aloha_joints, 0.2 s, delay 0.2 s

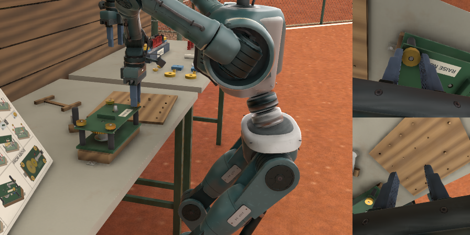R joints 132 50 -126 93 -64 88 66, 473 -303 260, -1 -1 -100, -53 -85 1, 42. L joints 122 1 -123 105 -61 55 79, 355 -29 120, 0 1 -100, 12 99 1, 28. Torso joints 342. Base. Camera 143 1269 559, 6 -93 -35, -100 -7 2
[2.129, 0.020, -2.143, 1.841, -1.071, 0.966, 1.375, 0.26, 2.303, 0.867, -2.193, 1.616, -1.124, 1.542, 1.149, 0.38, 0.342, 0.000, 0.000, 0.000]

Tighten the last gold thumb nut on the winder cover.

[2.009, 0.090, -2.027, 1.834, -1.206, 1.094, 0.454, 0.17, 2.302, 0.866, -2.193, 1.615, -1.124, 1.542, 1.149, 0.38, 0.342, 0.000, 0.000, 0.000]
